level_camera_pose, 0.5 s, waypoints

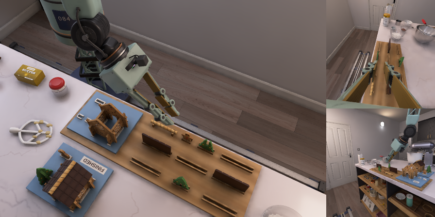R 15 723 451, 61 72 -32, -47 0 -88, 26. Base. Camera 892, 0 84 55, 100 0 0
R504681363561572468453500412026 B500500500

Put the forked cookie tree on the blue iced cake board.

R535692352562571466452500412026
